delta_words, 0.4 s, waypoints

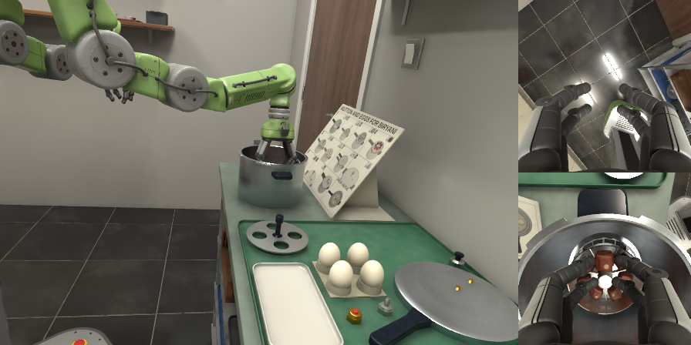R 76 315 929, 3 99 -14, -98 0 -20, 25, tips 18 -20 147, 18 21 147, -18 18 146, -18 -17 146. L -518 216 1345, 8 98 19, 91 0 -41, 40, tips 18 28 147, 18 -28 146, -18 -28 146, -18 28 146. Base. Camera 409, 3 33 94, 99 -10 0

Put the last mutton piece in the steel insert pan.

R right 2 down 18 away 1 close 15t500502499i500497499m500500500r500500500 L right 0 tipaway 0 open 1t500500500i500500500m500500500r500500500 B500500500
